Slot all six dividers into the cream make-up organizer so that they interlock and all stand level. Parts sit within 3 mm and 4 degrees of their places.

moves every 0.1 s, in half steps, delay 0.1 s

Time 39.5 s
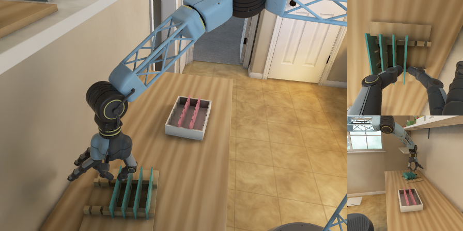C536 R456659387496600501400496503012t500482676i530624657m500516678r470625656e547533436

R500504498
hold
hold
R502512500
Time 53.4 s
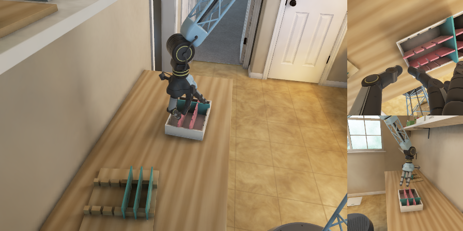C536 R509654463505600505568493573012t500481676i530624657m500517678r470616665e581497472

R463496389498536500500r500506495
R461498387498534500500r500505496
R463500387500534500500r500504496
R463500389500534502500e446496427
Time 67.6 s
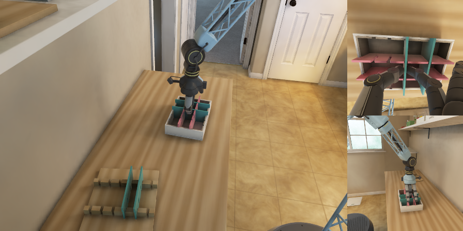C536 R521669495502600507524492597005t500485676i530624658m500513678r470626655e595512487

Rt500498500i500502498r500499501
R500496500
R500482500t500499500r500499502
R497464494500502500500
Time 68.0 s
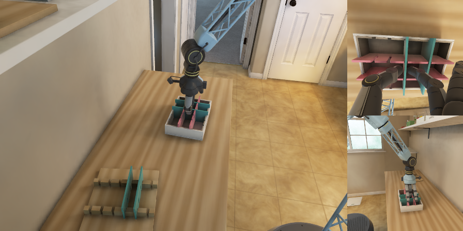C536 R521669495502600507524492597011t500482676i530623658m500516678r470625656e595512487

R489448473500510500500m500501500
R478444447500518500500
R463454417498528500500
R457470400498534500500
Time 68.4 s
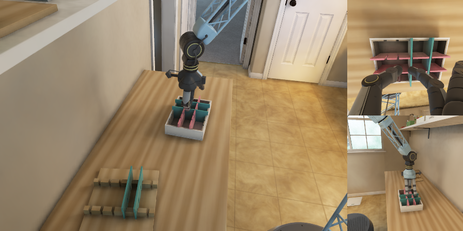C536 R518659488502600507533492594012t500481676i530623658m500517678r470625657e594504485

R454482392498538498500
R454486392498538498500
R454490392498538500500e437484438
R454492392500538500500e437486434
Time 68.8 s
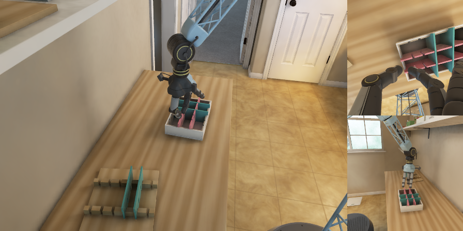C536 R508655466504600505557493582013t500481676i530623658m500517678r470625657e583499475

R454492390500538500500e439490435
R454496390500538500500e443498437
R454498392498538502500e445498435
R454500392498538502500
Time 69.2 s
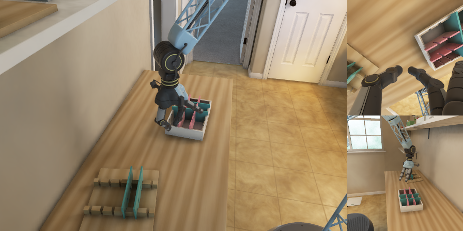C536 R499654444505600504577493564013t500481676i530623658m500517678r470625657e571497461

R452498392498538500500
R454500392500538500500
R456502392500538500500
R454504392500536502500
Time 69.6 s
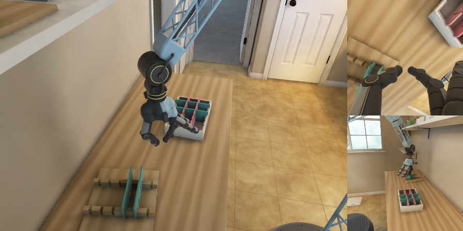C536 R489654422505600502591494540013t500481676i530623658m500517678r470625657e560498447

R454506392500538502500
R454508394500538502500
R457512398500534502500e461520423
R462514409500530502500e466520428
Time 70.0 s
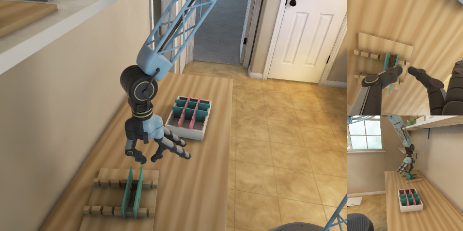C536 R480655400505600501599495514013t500481676i530623658m500517678r470625657e551501432

R468516426500526502500e473522440
R478518447500520500500e479524457
R489520471498510500500e487520476
R495518487e493514489
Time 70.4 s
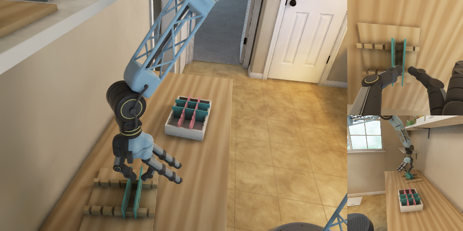C536 R474659386505600500600495497013t500481676i530623658m500517678r470625657e545505419

R498510498500500502500e496508498
Re500500500
hold
hold
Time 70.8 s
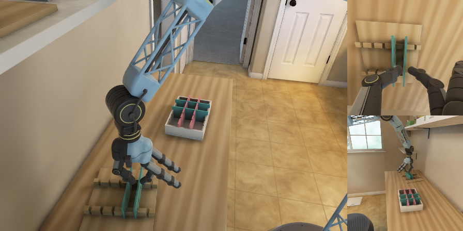C536 R474661385504600500600496497013t500481676i530623658m500517678r470625657e544507418

R500512500
R500524502
R502532502
R500528502
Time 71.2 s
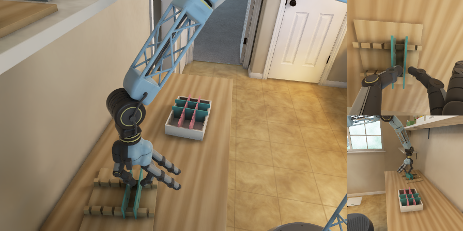C536 R474664385504600500600496497013t500481676i530623658m500517678r470625657e543509418

R502522500
R500516500
R500510500
R500504500
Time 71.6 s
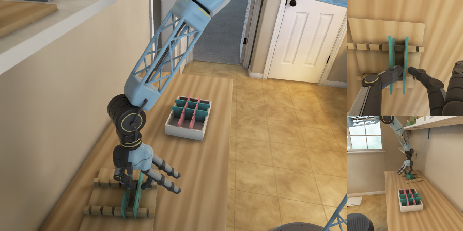C536 R474668385504600500600496497013t500481676i530623658m500517678r470625657e542513418

hold
hold
Rt500503500i500502498m500497500
Rt500504500m500496500
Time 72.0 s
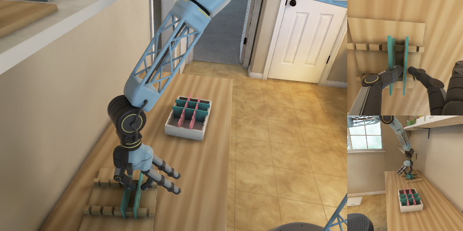C536 R474668385504600500600496497013t500481676i530623658m500517678r470625657e542513417

Rt500504500i500502498m500496500
Rt500504500m500495500
Rt500504500m500495500
Rt500504500m500495500
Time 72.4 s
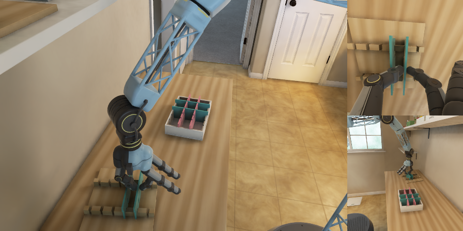C536 R474668385504600500600496497003t500486676i530622659m500512678r470625657e542513417

Rt500503498i500502498m500494497r500499501
Rt500510495i500499501m500484492r500496503
Rt500516492i500495504m500475486r500492506
Rt500517492i500492506m500474486r500493506
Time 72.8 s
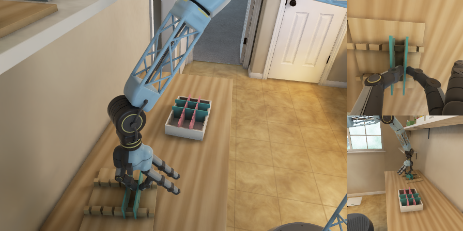C536 R474668385504600500600496497000t500487675i530621661m500510677r470622660e542513417

Rt500517492i500491506m500474486r500492506
Ri500492506r500492506
Ri500492505r500492506
Ri500492505r500492505
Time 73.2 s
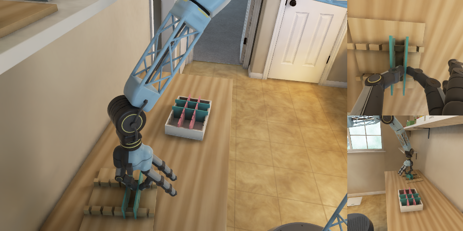C536 R474668385504600500600496497000t500488675i530611668m500510677r470612667e542513417

Rr500492505
Ri500511493r500508494
Ri500511493
Ri500511492r500511492
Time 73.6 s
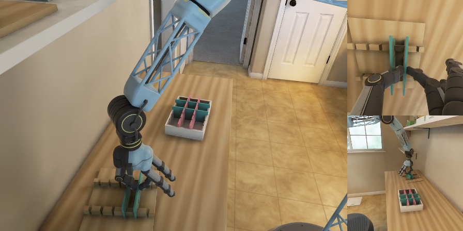C536 R474668385504600500600496497000t500488675i530611668m500510677r470611668e542513417

Ri500506495r500510492
Ri500507495r500509492
Ri500508493r500508493
Ri500506494
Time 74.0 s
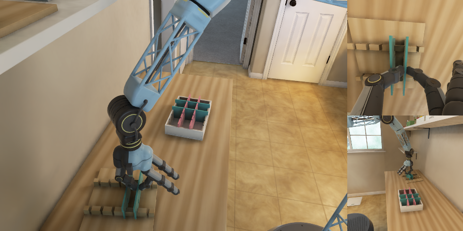C536 R474668385504600500600496497000t500488675i530621660m500510677r470623658e542513417

hold
hold
hold
R500482500
R500462500
